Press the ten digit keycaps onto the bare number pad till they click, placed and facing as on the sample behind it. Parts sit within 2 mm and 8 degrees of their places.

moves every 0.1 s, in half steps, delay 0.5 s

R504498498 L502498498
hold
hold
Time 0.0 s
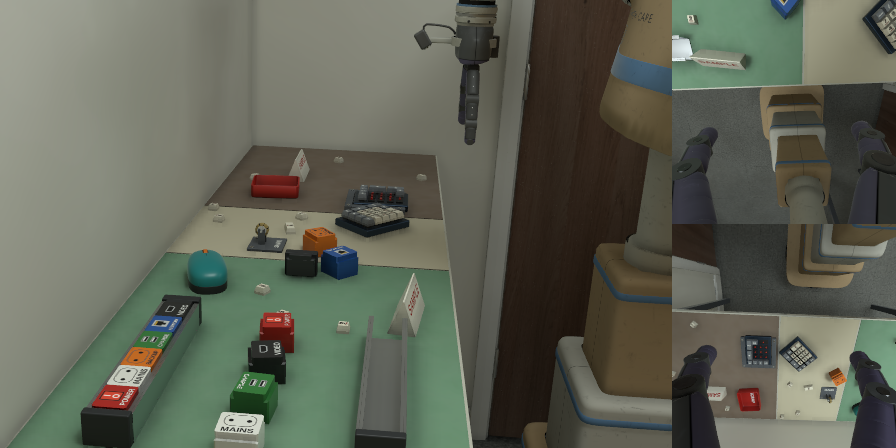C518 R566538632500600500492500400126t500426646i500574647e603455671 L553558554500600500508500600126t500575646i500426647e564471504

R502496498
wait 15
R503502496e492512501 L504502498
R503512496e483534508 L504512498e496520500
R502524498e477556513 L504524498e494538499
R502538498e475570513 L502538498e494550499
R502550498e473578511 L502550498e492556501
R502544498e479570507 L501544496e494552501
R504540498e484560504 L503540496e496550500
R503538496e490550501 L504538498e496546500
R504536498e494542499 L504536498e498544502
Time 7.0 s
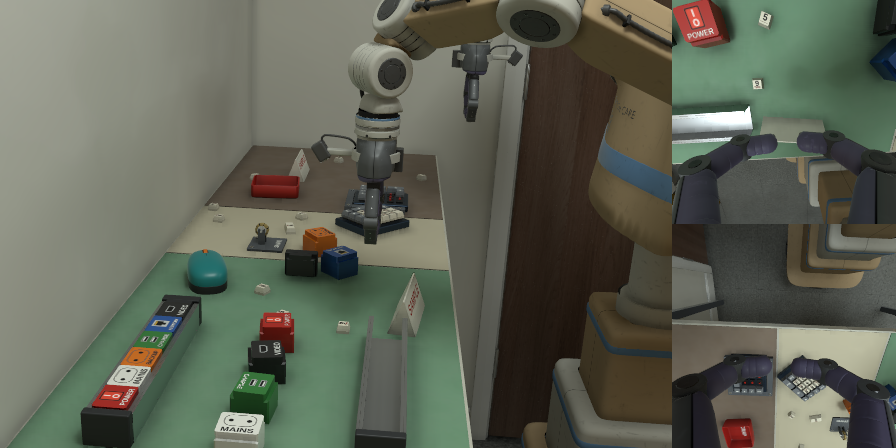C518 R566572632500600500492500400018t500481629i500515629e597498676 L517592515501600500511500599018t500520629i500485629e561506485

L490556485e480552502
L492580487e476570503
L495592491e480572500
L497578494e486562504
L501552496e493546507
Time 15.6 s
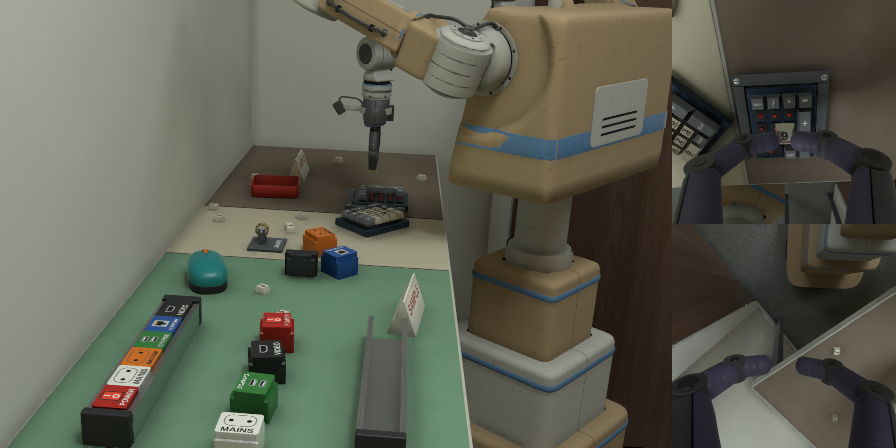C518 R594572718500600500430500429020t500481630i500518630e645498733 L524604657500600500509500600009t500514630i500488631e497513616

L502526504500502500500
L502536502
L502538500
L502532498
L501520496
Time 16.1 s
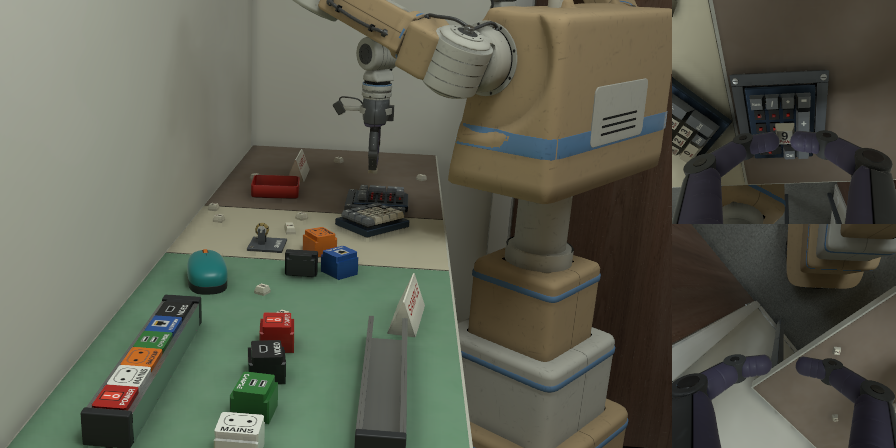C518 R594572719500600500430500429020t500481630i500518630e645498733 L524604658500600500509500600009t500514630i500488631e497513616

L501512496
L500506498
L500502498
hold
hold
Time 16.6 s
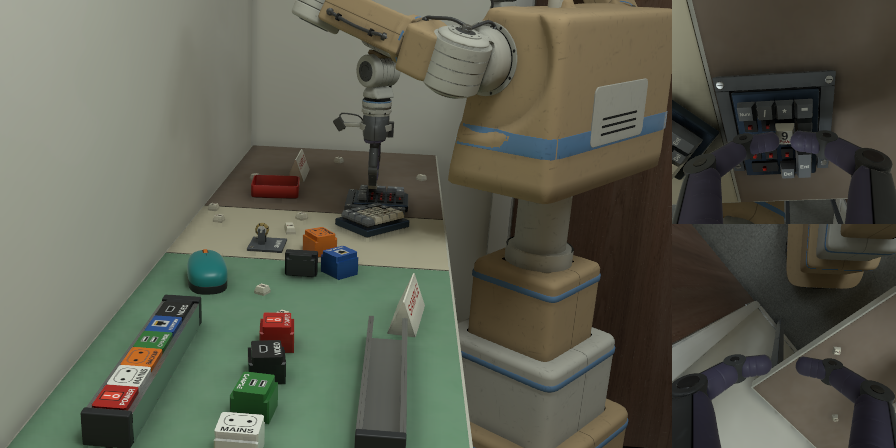C518 R594572719500600500430500429020t500481630i500518630e645498733 L524613659500600500510500600009t500514630i500488631e497519619

Lt500496498i500507496
L500496496t500499499i500502499
L500494496t500501500i500499500
Lt500503500i500497500
L500494496
L500492496t500494500i500505500
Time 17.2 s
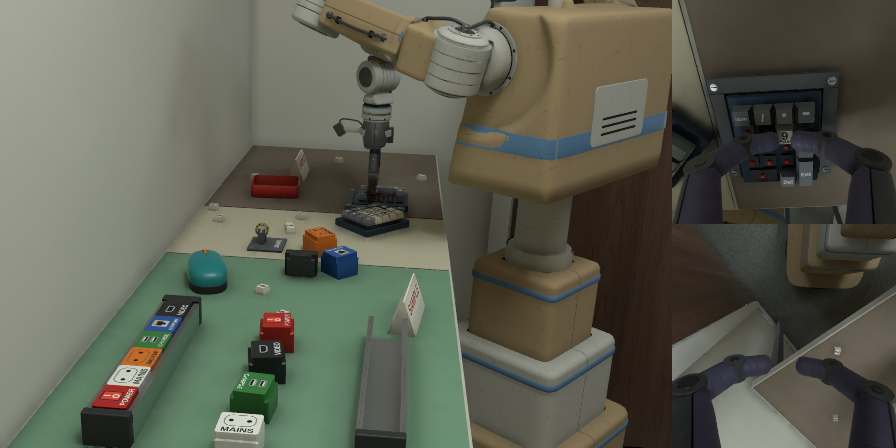C518 R594572719500600500430500429020t500481630i500518630e645498733 L524615659500600500510500600009t500514630i500488631e497521619

L500492498t500494500i500505500
L500494498t500494500i500505500
L500498498t500496500i500506500
L502502498t500496500
L502506498t500496500
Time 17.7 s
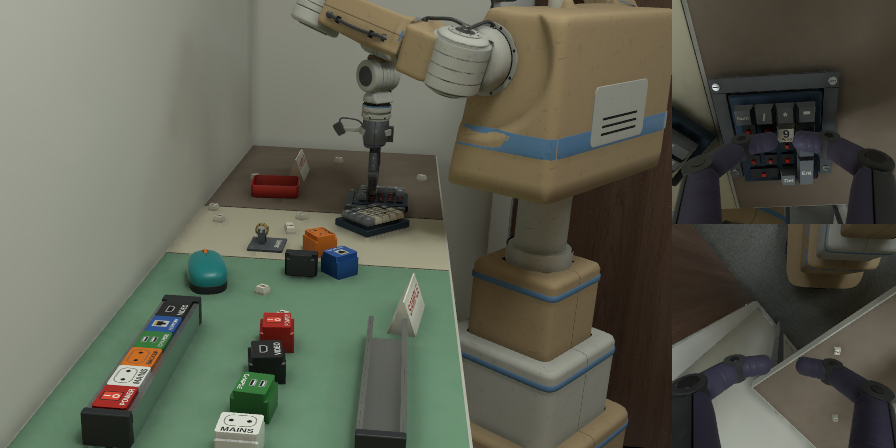C518 R594572719500600500430500429020t500481630i500518630e645498733 L524614658500600500510500600014t500516630i500486631e497520619

L500510496t500500499i500502499
L500514496t500498498i500505497
L500518496t500495496i500511494
L500520496t500491495i500516491
L500520498t500490495i500518490
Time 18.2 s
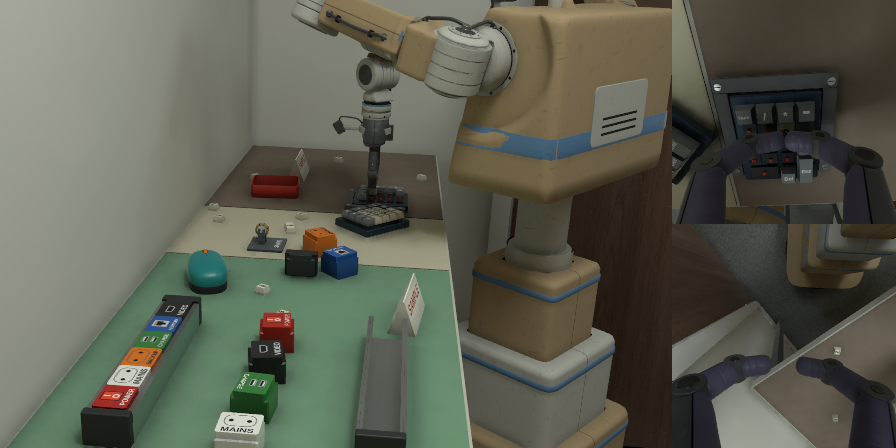C518 R594572719500600500430500429020t500481630i500518630e645498733 L524614659500600500510500600000t500508630i500494631e497520619

hold
hold
L500498498i500518491
L500476496t500496498i500511495
L495454493500494500500t500505501i500497499
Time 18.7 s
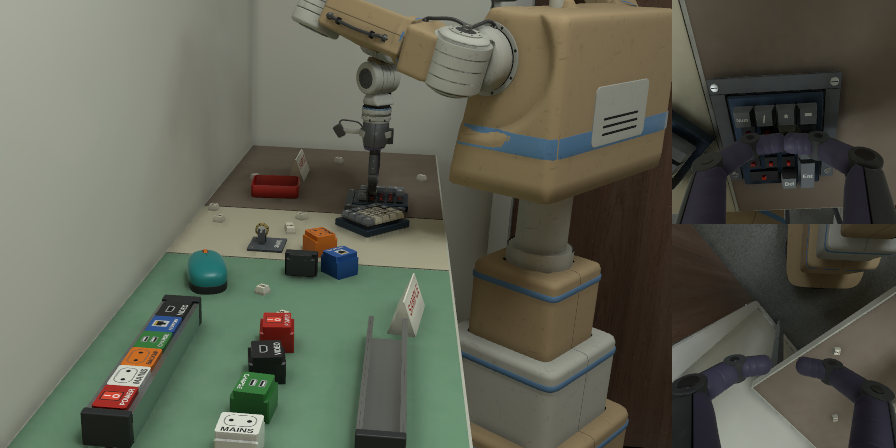C518 R594572718500600500430500429020t500481630i500518630e645498733 L524616658500600500510500600000t500507627i500494628e497521619

L487440479500482500500t500511502i500487501
L468448456500456500500t500511502i500486502e474466451
L447464434500432500500t500508501i500489502e465466430
L433482418500414500500e457480415
L426494410500402500500e452500403
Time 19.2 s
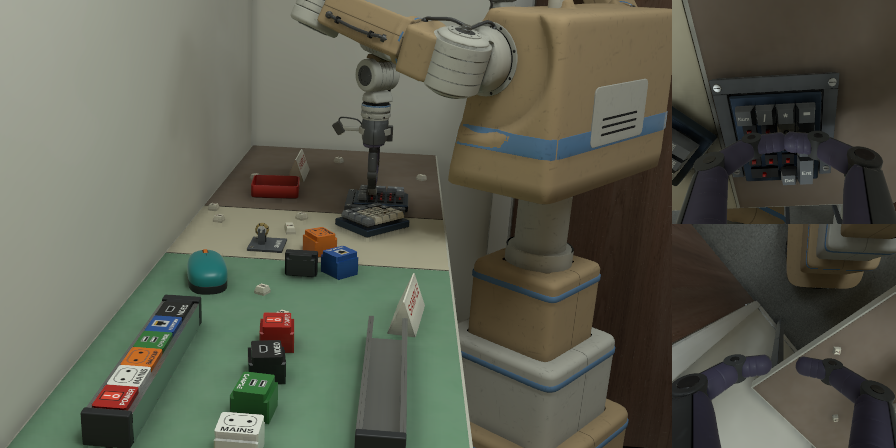C518 R593572719500600500430500429020t500481630i500518630e645498733 L524613658500600500509500600000t500507629i500495630e497520619

L424498409498398500500e455510397
L424498407498398498500e467510393
L424498407498400500500e479500394
L424502407498400500500e487506395
L433526418498410500500e489524413
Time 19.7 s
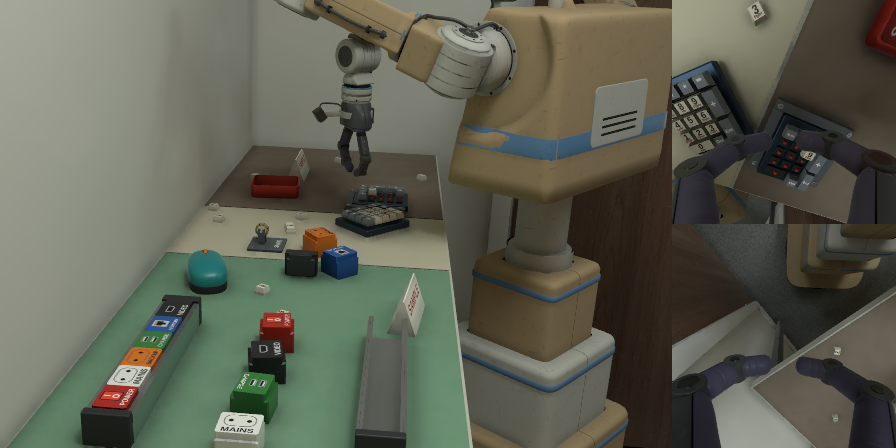C518 R594572719500600500430500429020t500481630i500518630e645498733 L511603643500600501454499589021t500519630i500482631e489512602

L443550431498422500500
L464558454498450502500
L483556476500476502500
L497534492500490502500
L502510498
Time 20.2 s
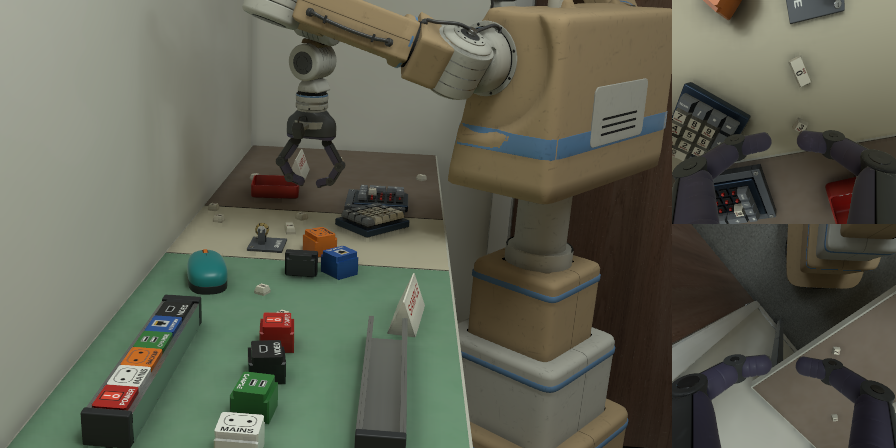C518 R594572718500600500430500429020t500481630i500518630e645498733 L489606617501600501400501508022t500519630i500481631e480515568

hold
L502496500500502500500
hold
hold
hold
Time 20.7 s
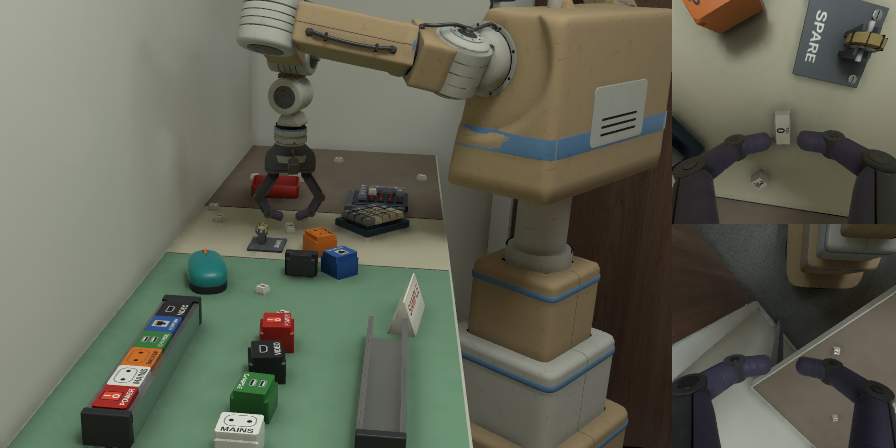C518 R593572718500600500430500429020t500481630i500518630e645498733 L484617610500600500402500483022t500519630i500481631e479523563

hold
L504498501
hold
L504496501
hold
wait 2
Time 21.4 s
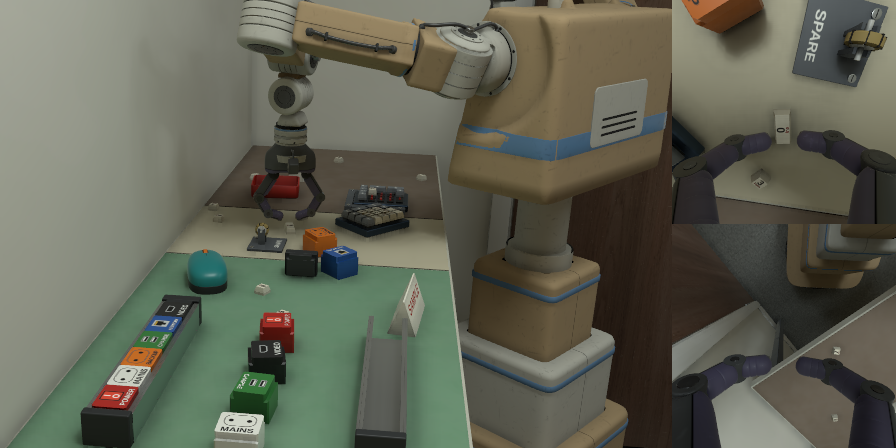C518 R593572718500600500430500429020t500481630i500518630e645498733 L484617610500600500401500484022t500519630i500481631e479523563

L503508496
L503516494500502500500
L503516496
L502510498t500494500i500505500
L502504500
L502500500t500495500i500505500
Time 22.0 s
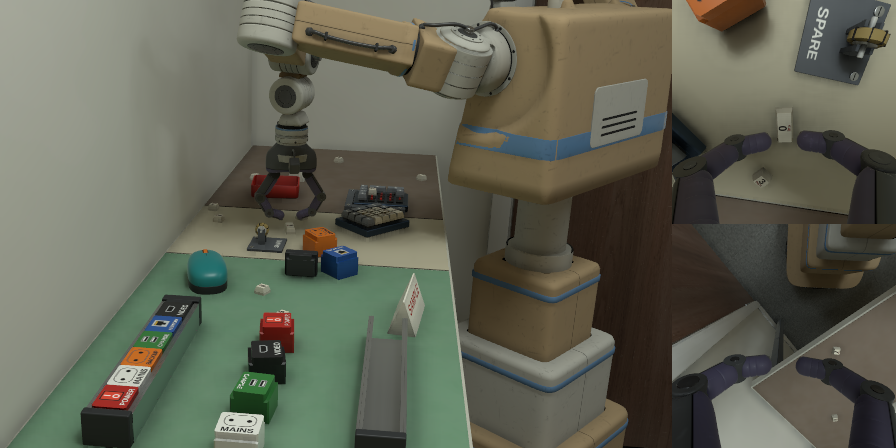C518 R594572718500600500430500429020t500481630i500518630e645498733 L484617611500600500401500484022t500519630i500481631e479523563

Lt500497500i500506500
Lt500497500i500506500
Lt500502499i500501499
Lt500499498i500504497
Lt500497497i500507495
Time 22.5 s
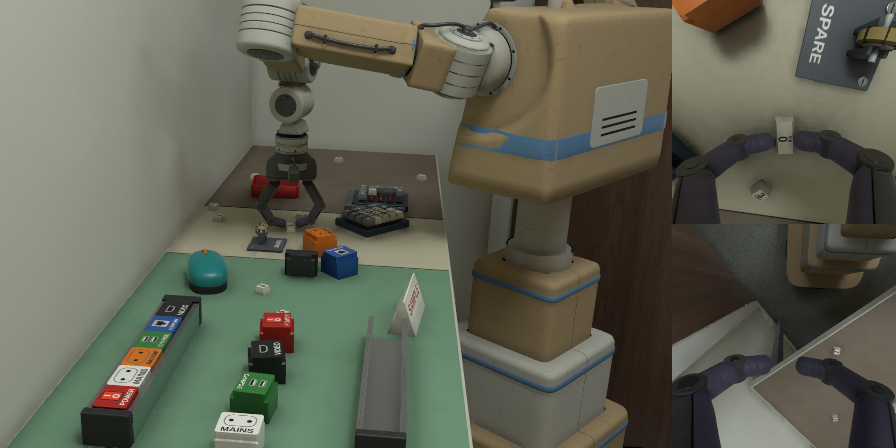C518 R593572718500600500430500429020t500481630i500518630e645498733 L484621610500600500401500484013t500514630i500485631e478525564

Lt500498498i500505497
Lt500496498i500506497
Li500507497
L504494500t500495498
L506470501500508500500t500494497i500508496
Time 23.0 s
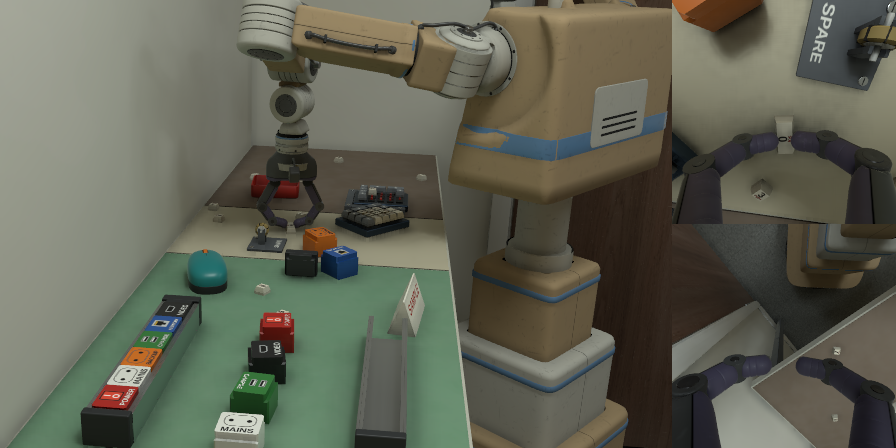C518 R594572718500600500430500429020t500481630i500518630e645498733 L484621610500600500401500484010t500514630i500488631e478525564

L513440506500520500500
L529418519500546500500
L542416529500572500500
L551444538498590500500
L556478541498598500500
L558496541500600500500
L558498541500602500500e508484565
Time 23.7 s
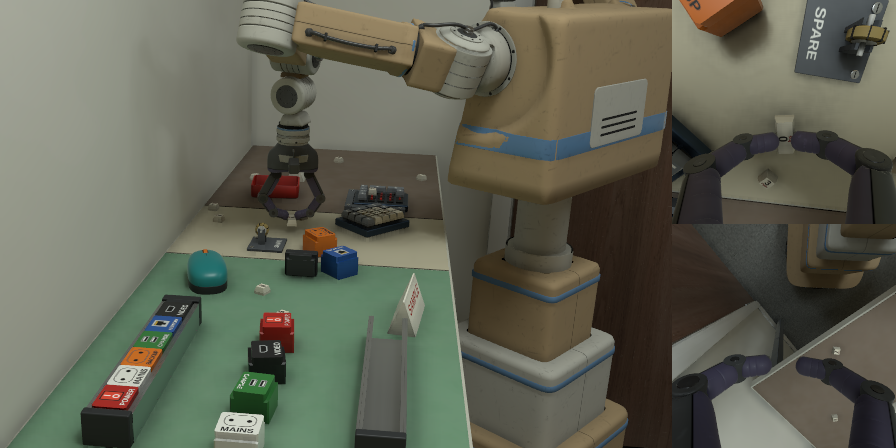C518 R593572718500600500430500429020t500481630i500518630e645498733 L486613611500600501400500495010t500514630i500488631e479520563

L558498541500604500500e513484569
L558496541500604498500e516486566
L557498539502602498500e520492564
L557498539502602500500e522492564
L558498541502602500500e526492565
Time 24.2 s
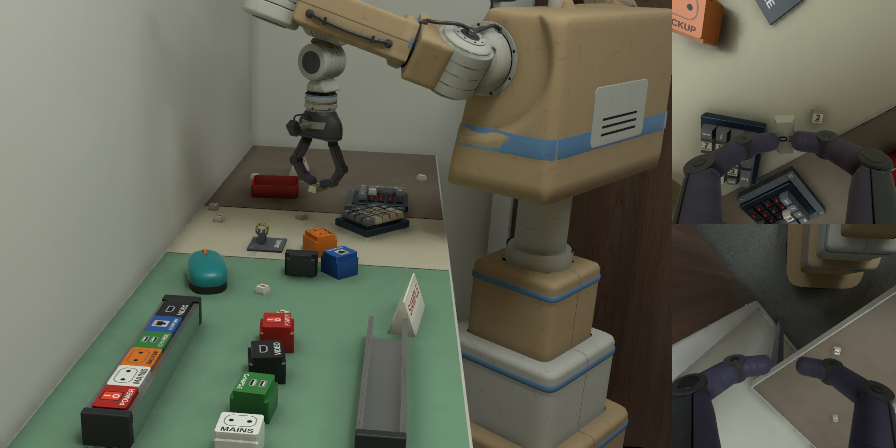C518 R594572719500600500430500429020t500481630i500518630e645498733 L498604621500600500424500565010t500514630i500488631e481514575

L558498541500602500500
L555498539500600498500
L555498539500600498500
L555498539502602500500
L555498537502600500500e543492553
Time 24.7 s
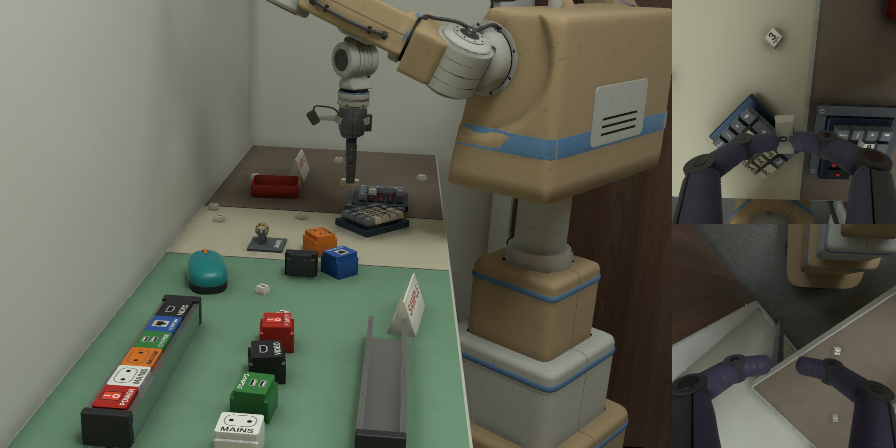C518 R594572719500600500430500429020t500481630i500518630e645498733 L515604633499600500520500598010t500514630i500488631e487509597

L551510534502594500500e540498549
L544522531500582498500
L529528519500552498500
L513526508502526500500
L504516500502510500500
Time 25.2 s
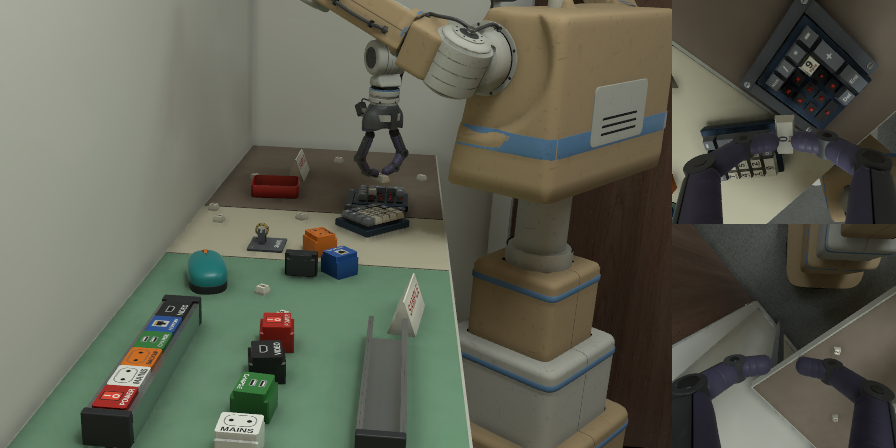C518 R594572719500600500430500429020t500481630i500518630e645498733 L528604644500600500587501550010t500514630i500488631e495508610

hold
hold
hold
hold
hold
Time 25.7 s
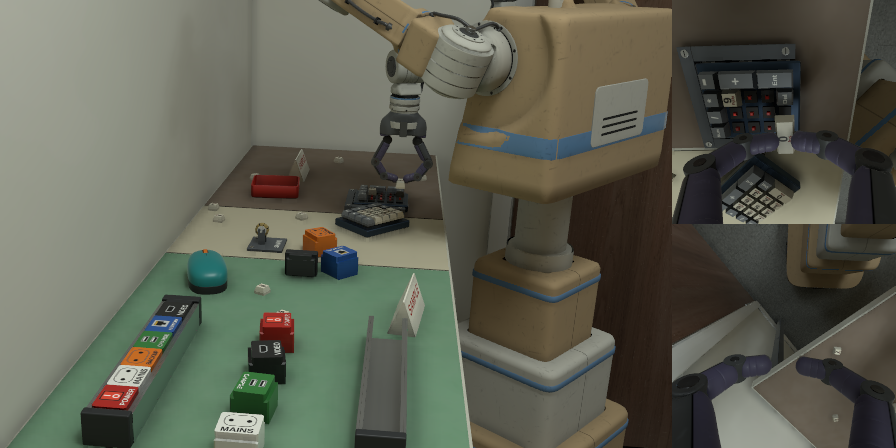C518 R594572719500600500430500429020t500481630i500518630e645498733 L537609651500600499600500492010t500514630i500488631e503511621

L500498496
L497498494
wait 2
L502498498
hold
L502504498
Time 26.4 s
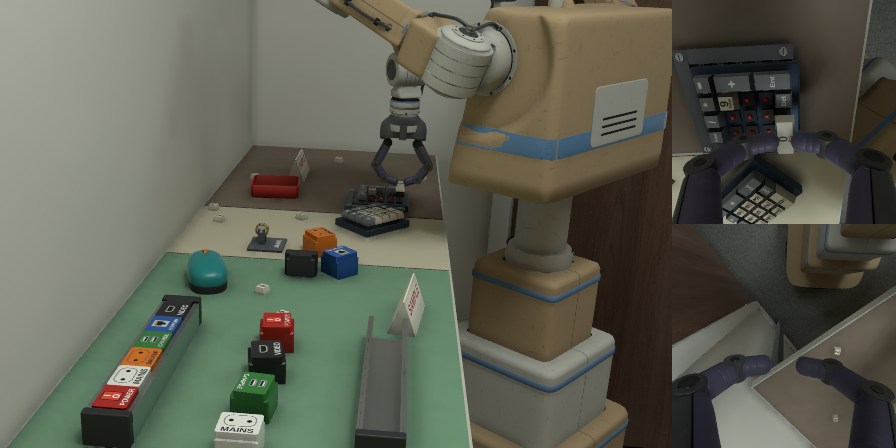C518 R594572719500600500430500429020t500481630i500518630e645498733 L537610651500600500600500491010t500514630i500488631e503511621

L502514498
L502518500500498500500
L500518498
L500514498
L500510498
L500504496
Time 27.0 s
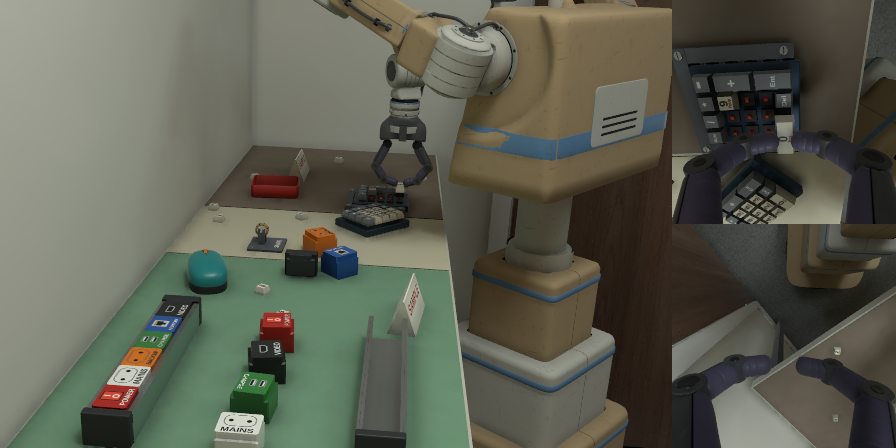C518 R594572719500600500430500429020t500481630i500518630e645498733 L537611651500600500600500491010t500514630i500488631e503512621

hold
hold
hold
Lt500497498i500504498
L502496498t500499500i500501500
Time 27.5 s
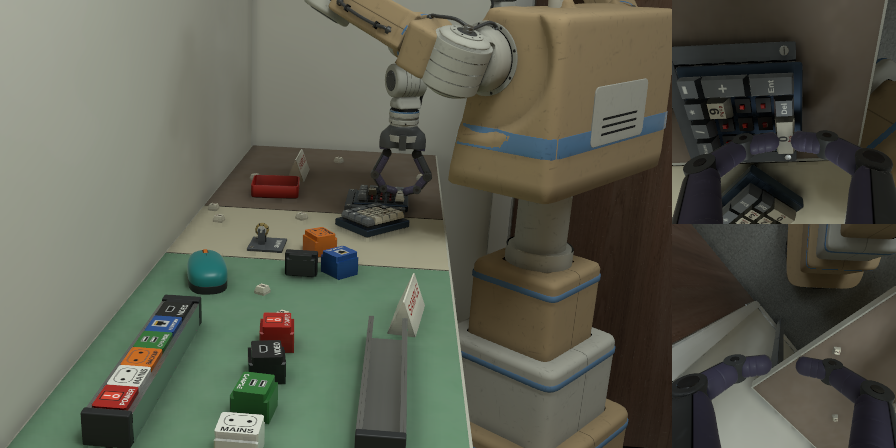C518 R594572719500600500430500429020t500481630i500518630e645498733 L537616651500600500600500492010t500514630i500488631e503515623

L502494498t500502500i500498500
L500492498
L500490496i500497500
L499490494t500494500i500505500
Lt500494500i500505500
L500494496t500495500i500505500
L500498498t500496500i500505500
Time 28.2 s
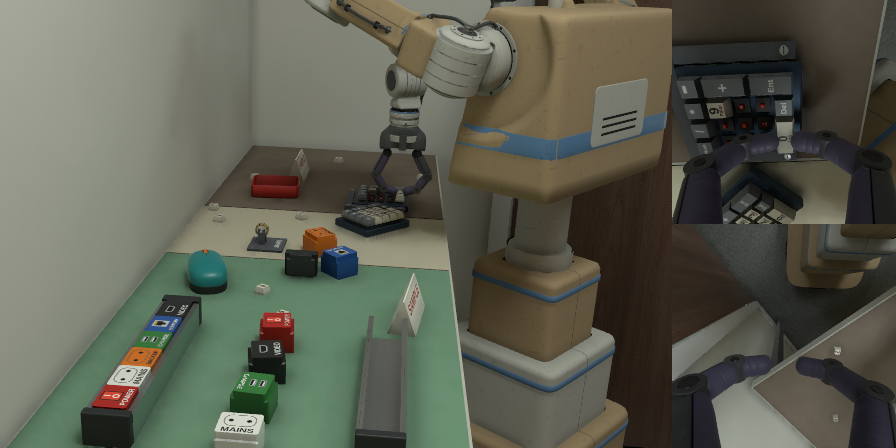C518 R594572719500600500430500429020t500481630i500518630e645498733 L538615651500600500600500492010t500514630i500488631e503515623

L500502498i500505500
L500508498t500496500
L500510496t500500499i500501499
L500512496t500498499i500504498
L500518496t500495497i500510495
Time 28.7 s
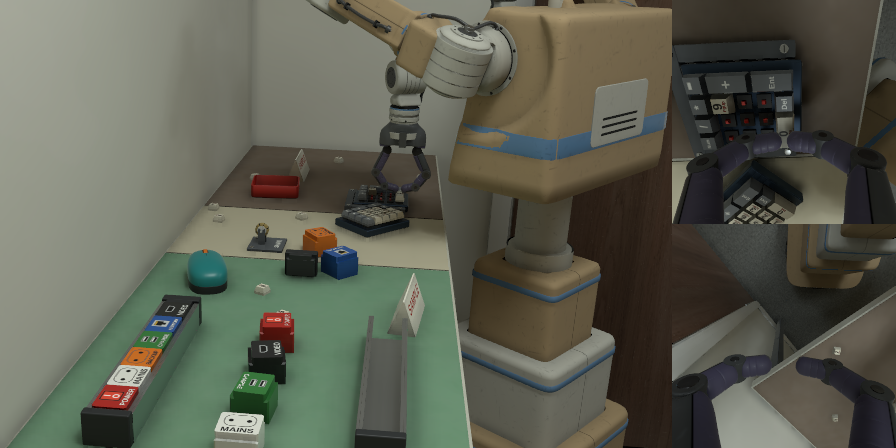C518 R594572719500600500430500429020t500481630i500518630e645498733 L537614650500600500600500492002t500510630i500491631e502514622

L500520496t500491495i500515491
L501520496t500490495i500517490
L501518496i500517491
L501518496500500500500
hold
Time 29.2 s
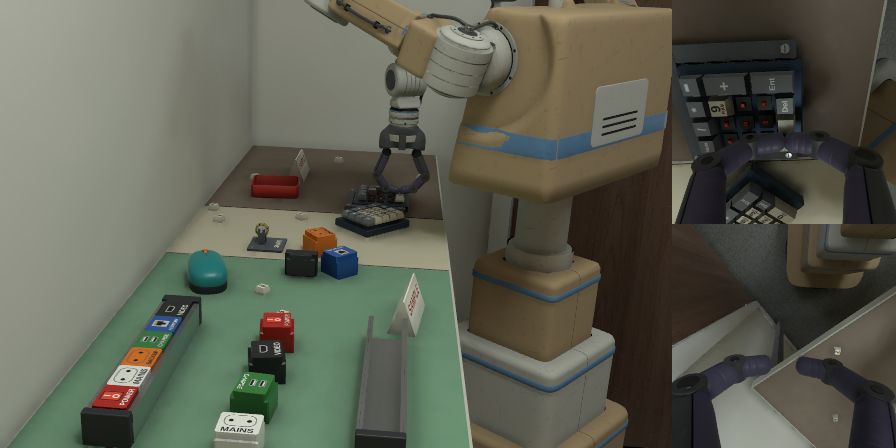C518 R594572719500600500430500429020t500481630i500518630e645498733 L537615651500600500600500492000t500508629i500494629e502515622

hold
L501496496t500493497i500515493
L501476496t500501500i500504498
L497454494500492500500t500509502i500491501
L489440491500480500500t500512502i500486501
L470450486500454500500i500487502
L451466482498430500500e473484459
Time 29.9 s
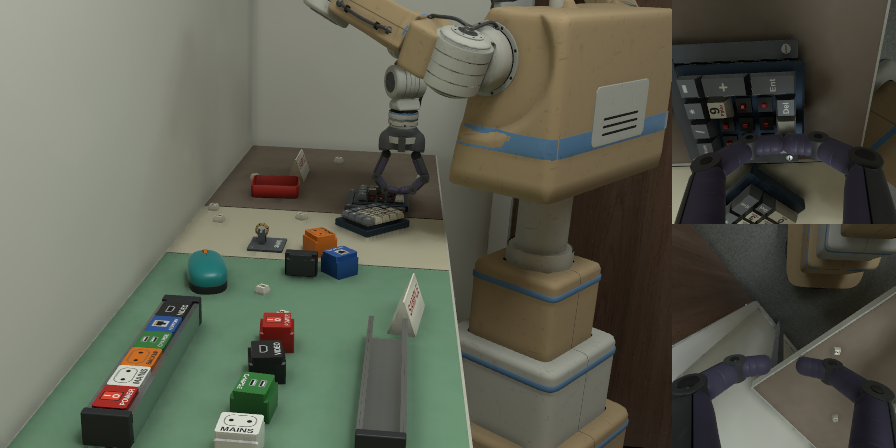C518 R594572719500600500430500429020t500481630i500518630e645498733 L537616651500600500600500492000t500506627i500494628e502515622

L437482480498410500500e466494454
L433494478498402500500e462506452
L433498476498400498500e462510450
L432498474498398498500e464514450
L433498476500398500500
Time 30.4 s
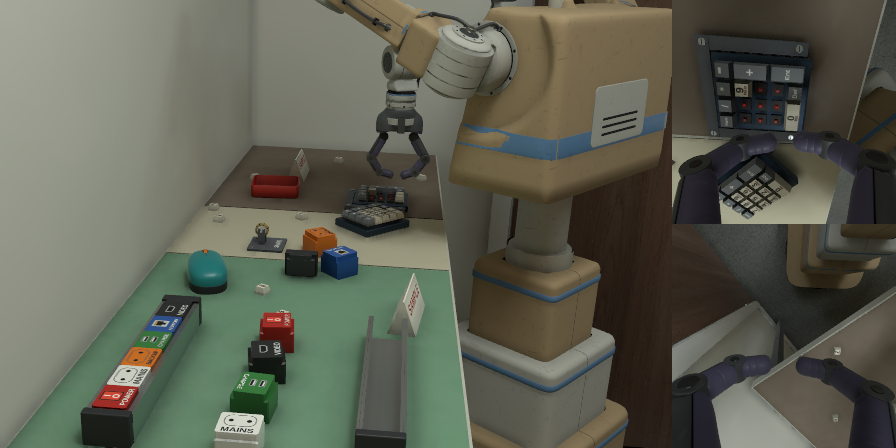C518 R594572719500600500430500429020t500481630i500518630e645498733 L534606649500600500600500509017t500517630i500484630e500509617

L433498476500400500500
L433498476500400498500
L433498476500398498500
L432498474500396498500
L433498476500398500500e487510459
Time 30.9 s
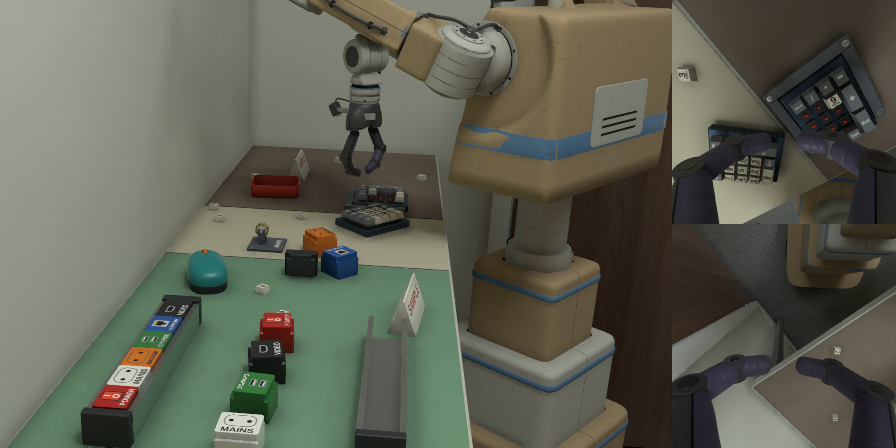C518 R594572719500600500430500429020t500481630i500518630e645498733 L514604643502600499546500589021t500519630i500481630e488511600

L435498476500400500500
L433496478500398500500
L433498478502398500500e494504467
L435498478502400500500e499494474
L435496478502400500500
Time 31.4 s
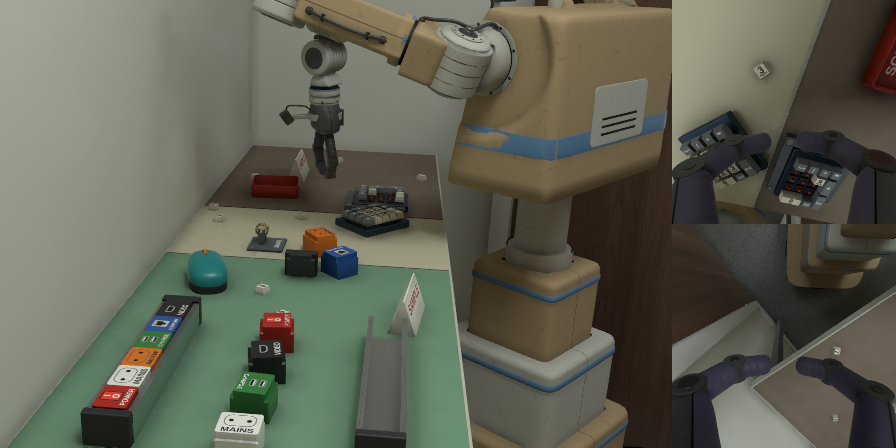C518 R594572719500600500430500429020t500481630i500518630e645498733 L498604638504600502464500593021t500519630i500481630e482515588

L435498476500400500500
L435498476500398502500
L435498478500400502500
L435496478502398502500e500500500
L437502478500400502500e501498508
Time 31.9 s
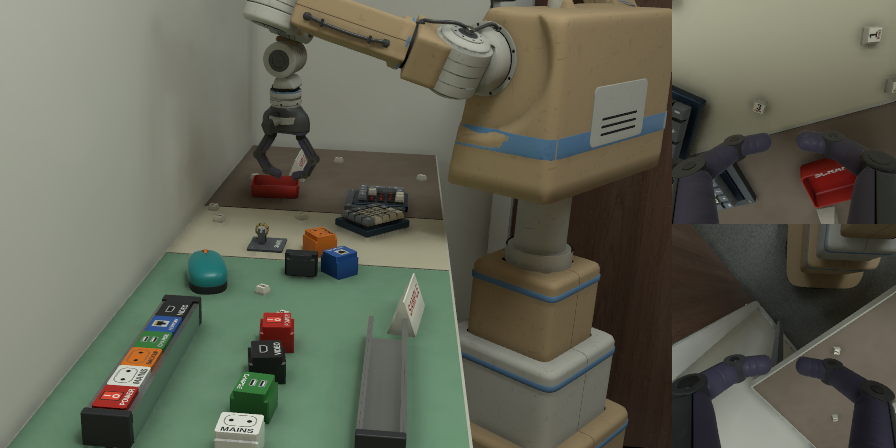C518 R593572718500600500430500429020t500481630i500518630e645498733 L479604632502600506403500525021t500519630i500481630e480516577

L441524481500406504500e496518519
L450548484500422504500e493536523
L466560488500448502500e494536517
L485556494500474502500
L498532496500490502500
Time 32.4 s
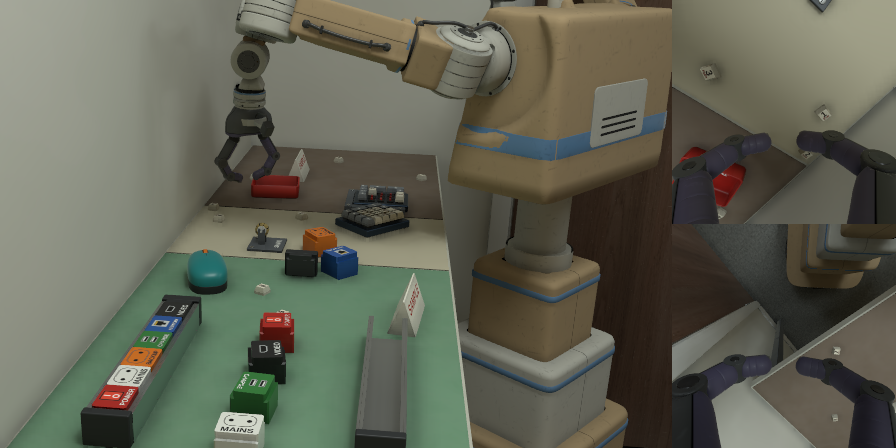C518 R593572718500600500430500429020t500481630i500518630e645498733 L459604625496600505430501429021t500519630i500481630e479519574

L502508498
hold
hold
hold
hold
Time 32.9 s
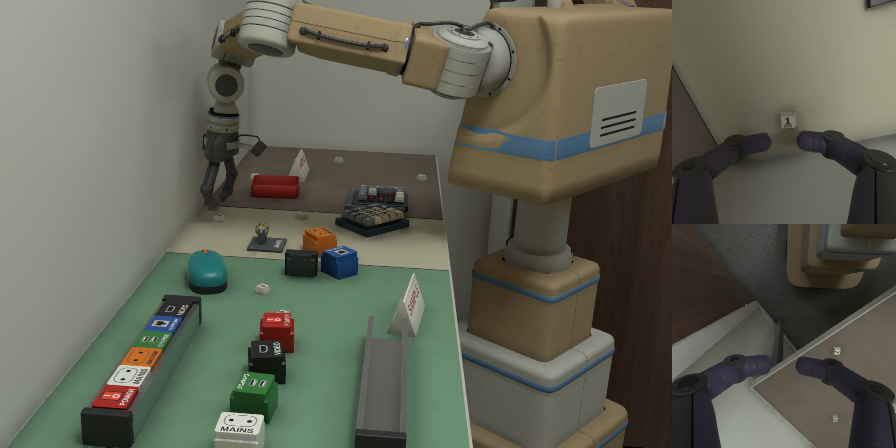C518 R593572718500600500430500429020t500481630i500518630e645498733 L449616623493600502473500404021t500519630i500481630e478526577

L504496501
hold
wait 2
L505506495500504500500
L507516491500506500500
L505516493
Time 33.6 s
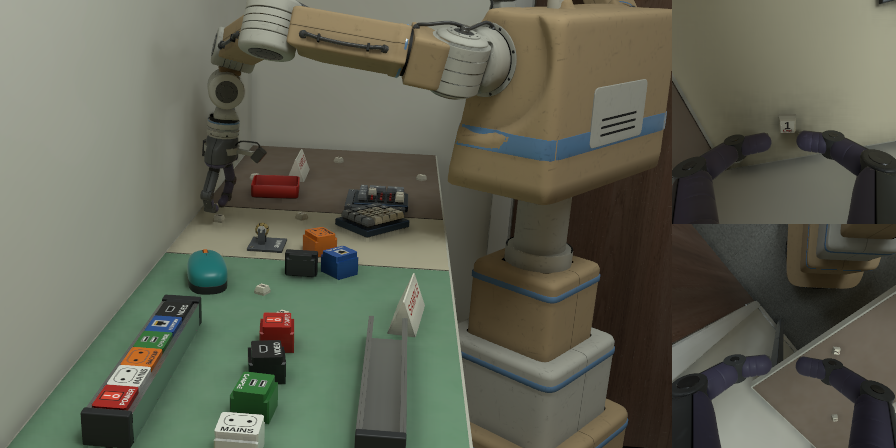C518 R593572718500600500430500429020t500481630i500518630e645498733 L449617623492600502474500403021t500519630i500481630e478526577

L502510498t500494500i500505500
L502504500
L502502500t500495500
Lt500497500i500505500
Lt500497500i500505500
Lt500501499i500501499
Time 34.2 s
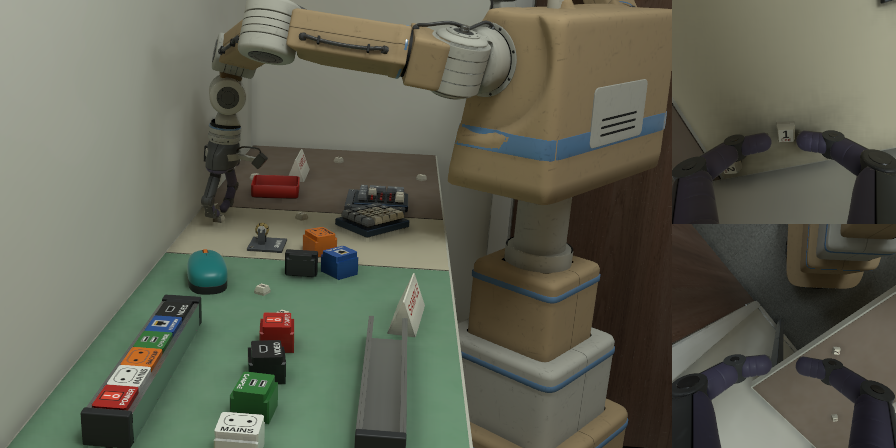C518 R593572718500600500430500429020t500481630i500518630e645498733 L450620622492600502471500404021t500519630i500481630e478528576

Lt500499497i500504497
Lt500497496i500507495
hold
L504496498t500495498i500507497
hold
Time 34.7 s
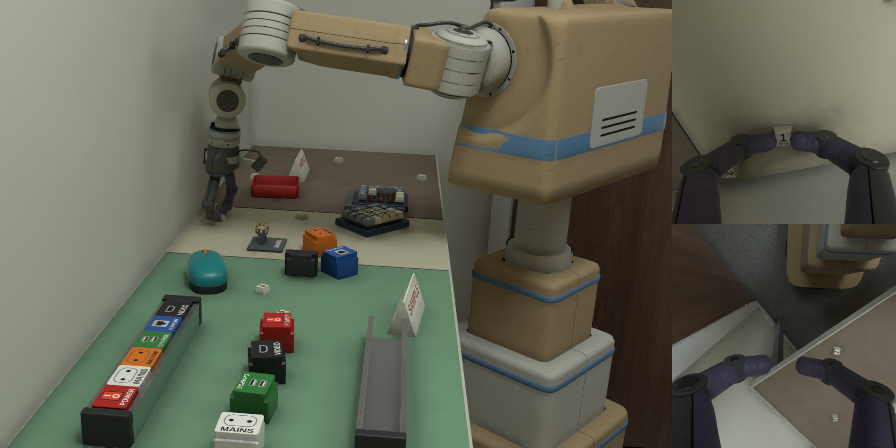C518 R594572718500600500430500429020t500481630i500518630e645498733 L449621622492600502471500404011t500513631i500486631e478529577

hold
L508468501500508500500i500508496
L519436506500518500500
L544418513500540500500
L569416520500566500500
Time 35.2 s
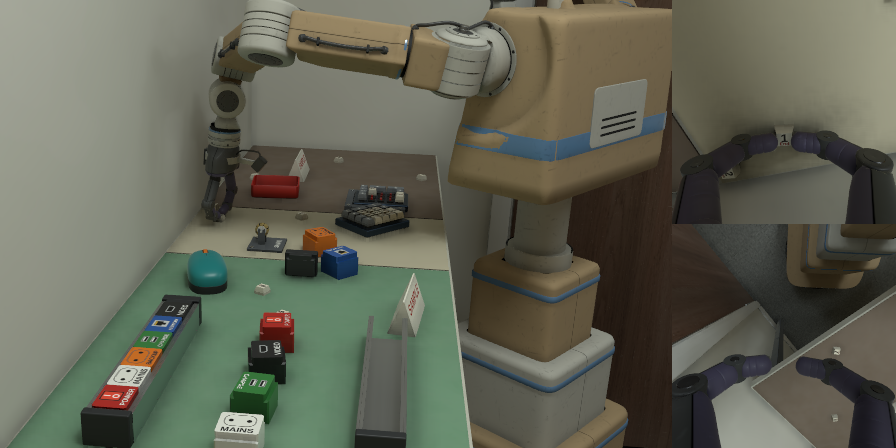C518 R593572718500600500430500429020t500481630i500518630e645498733 L449621622493600502471500404011t500514629i500487630e478529576

L588442523500586500500
L598474528500598500500e507474507
L603494532498602500500e505482522
L603498532498602498500e504488530
L605500531500604498500e507486537
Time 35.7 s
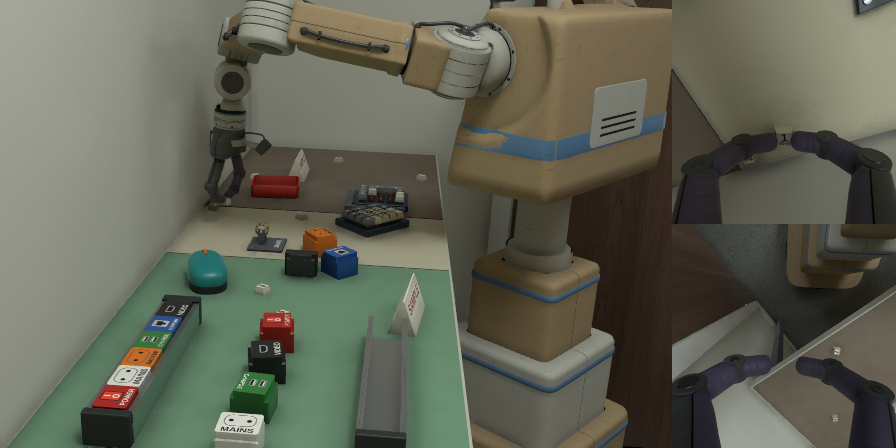C518 R593572718500600500430500429020t500481630i500518630e645498733 L456608624493600504451500413010t500514630i500487630e479520573

L604498529500604498500
L604498529500604498500
L601498532500602498500
L599498532500600498500
L601496532500600498500e529484575
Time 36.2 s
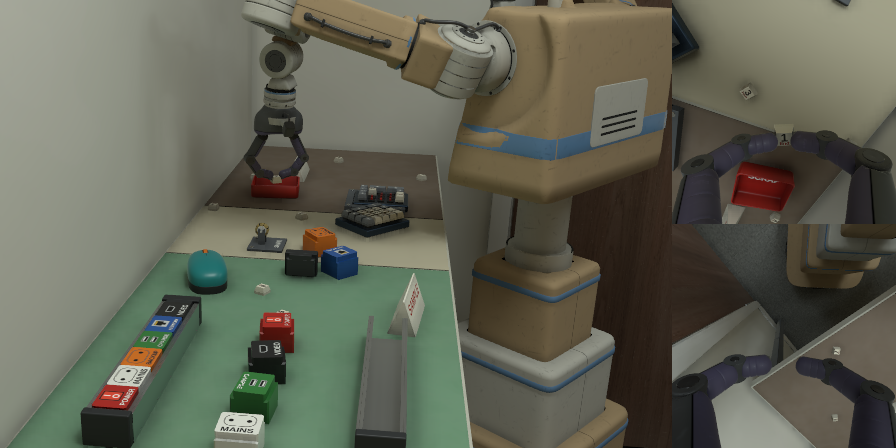C518 R593572719500600500430500429020t500481630i500518630e645498733 L481603632498600508401499484010t500514630i500487630e480515577

L602498530500602500500e536482578
L600500530502600500500e542488579
L590510527502590498500
L573522521500574498500
L546530512500548498500
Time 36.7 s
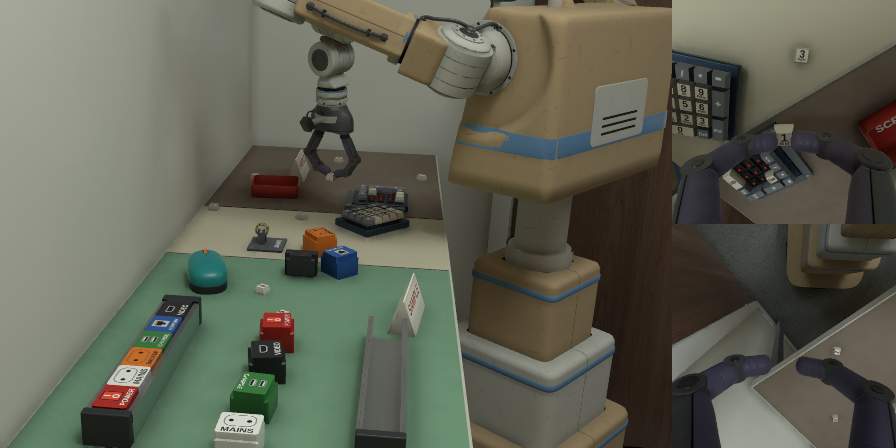C518 R594572719500600500430500429020t500481630i500518630e645498733 L508604641505600505430500572010t500514630i500487630e485511594

L523528505502522500500
L508518499502508500500
hold
hold
hold
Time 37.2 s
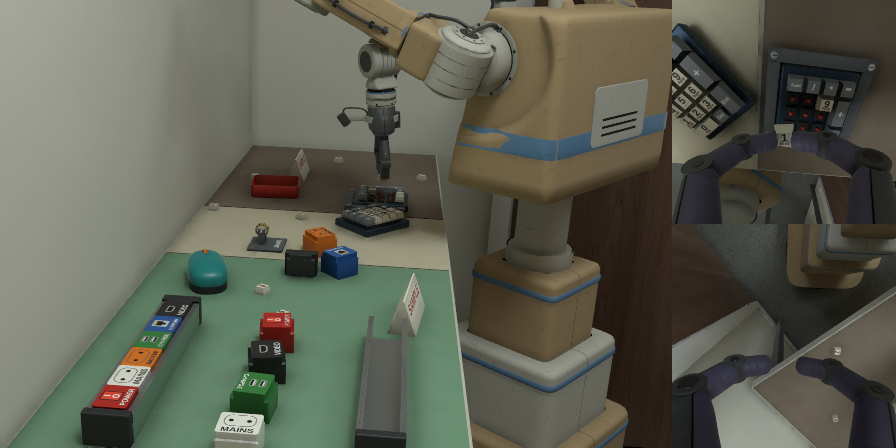C518 R594572719500600500430500429020t500481630i500518630e645498733 L530606648508600500499500600010t500514630i500487630e494510611

hold
hold
L498498496
hold
hold
hold
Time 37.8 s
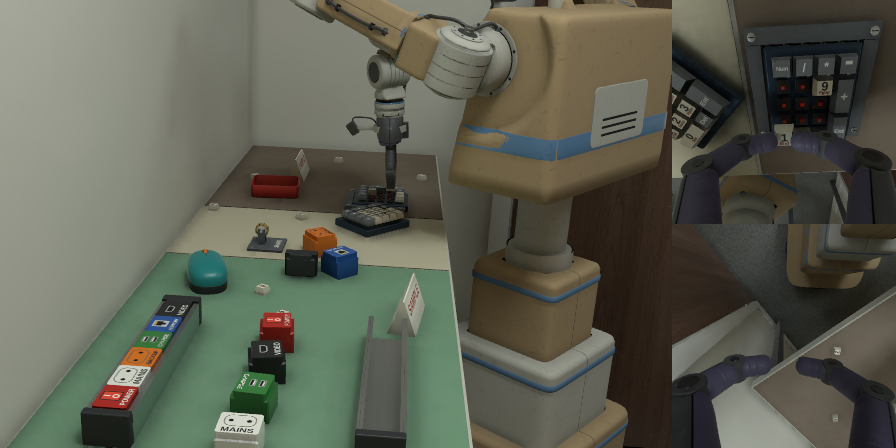C518 R594572719500600500430500429020t500481630i500518630e645498733 L533611649508600499509500600010t500514630i500487630e496513614

L500506498
L500516500
L500520500
L502516498
L502510498
L500506498
L500502496
